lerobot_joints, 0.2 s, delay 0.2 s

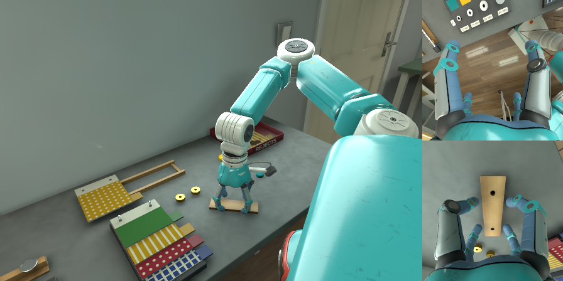R joints 101 66 -95 133 96 -70 20, 341 -202 21, 1 1 -100, 44 90 1, 64, tips 0 -39 123, 39 0 123, 0 38 123, -39 0 123. L joints 119 78 -78 85 -62 115 -52, 429 358 320, 0 0 -100, 0 -100 0, 126, tips 0 73 123, 73 0 123, 0 -73 123, -73 0 123. Torso joints 362. Base. Camera 118 292 519, 43 -75 -50, -88 -48 -4
{"right_j1.pos": 100.8, "right_j2.pos": 66.5, "right_j3.pos": -94.8, "right_j4.pos": 132.9, "right_j5.pos": 95.7, "right_j6.pos": -69.8, "right_j7.pos": 20.4, "right_grip.pos": 51, "right_thumb_x.pos": 0.0, "right_thumb_y.pos": -39.0, "right_thumb_z.pos": 123.2, "right_index_x.pos": 38.8, "right_index_y.pos": 0.0, "right_index_z.pos": 122.8, "right_middle_x.pos": 0.0, "right_middle_y.pos": 38.1, "right_middle_z.pos": 123.0, "right_ring_x.pos": -38.6, "right_ring_y.pos": 0.0, "right_ring_z.pos": 123.2, "left_j1.pos": 118.8, "left_j2.pos": 78.3, "left_j3.pos": -77.9, "left_j4.pos": 85.2, "left_j5.pos": -62.3, "left_j6.pos": 115.4, "left_j7.pos": -51.7, "left_grip.pos": 100, "left_thumb_x.pos": 0.0, "left_thumb_y.pos": 72.7, "left_thumb_z.pos": 123.1, "left_index_x.pos": 72.8, "left_index_y.pos": 0.0, "left_index_z.pos": 123.1, "left_middle_x.pos": 0.0, "left_middle_y.pos": -72.8, "left_middle_z.pos": 123.1, "left_ring_x.pos": -72.8, "left_ring_y.pos": 0.0, "left_ring_z.pos": 123.1, "t1.pos": 361.6, "forward.pos": 0.0, "left.pos": 0.0, "turn_left.pos": 0.0}

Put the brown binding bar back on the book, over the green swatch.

{"right_j1.pos": 99.6, "right_j2.pos": 65.8, "right_j3.pos": -95.4, "right_j4.pos": 132.8, "right_j5.pos": 94.0, "right_j6.pos": -69.1, "right_j7.pos": 21.5, "right_grip.pos": 50, "right_thumb_x.pos": 0.0, "right_thumb_y.pos": -39.1, "right_thumb_z.pos": 122.9, "right_index_x.pos": 39.1, "right_index_y.pos": 0.0, "right_index_z.pos": 122.9, "right_middle_x.pos": 0.0, "right_middle_y.pos": 38.5, "right_middle_z.pos": 123.0, "right_ring_x.pos": -39.0, "right_ring_y.pos": 0.0, "right_ring_z.pos": 123.2, "left_j1.pos": 118.8, "left_j2.pos": 78.3, "left_j3.pos": -77.9, "left_j4.pos": 85.2, "left_j5.pos": -62.3, "left_j6.pos": 115.4, "left_j7.pos": -51.8, "left_grip.pos": 100, "left_thumb_x.pos": 0.0, "left_thumb_y.pos": 72.7, "left_thumb_z.pos": 123.1, "left_index_x.pos": 72.8, "left_index_y.pos": 0.0, "left_index_z.pos": 123.1, "left_middle_x.pos": 0.0, "left_middle_y.pos": -72.8, "left_middle_z.pos": 123.1, "left_ring_x.pos": -72.8, "left_ring_y.pos": 0.0, "left_ring_z.pos": 123.1, "t1.pos": 361.6, "forward.pos": 0.0, "left.pos": 0.0, "turn_left.pos": 0.0}
